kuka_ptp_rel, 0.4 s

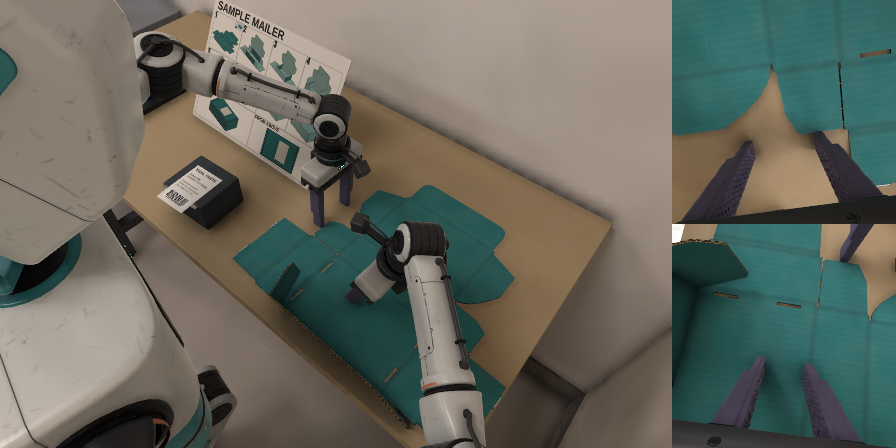R joints 61 29 -67 92 80 -81 -42, 465 -38 18, -5 38 -92, 99 15 1, 45. L joints 91 24 -108 74 96 -74 -33, 545 154 12, 0 2 -100, -99 -15 0, 72. Torso joints 309. Base. Camera 143 -365 790, 39 49 -78, 78 -62 0

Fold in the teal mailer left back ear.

R: GRIP(46.3)
L: PTP_REL {A1 1.35, A2 2.78, A3 2.72, A4 2.48, A5 1.66, A6 -0.08, A7 -0.81}
L: GRIP(72.2)
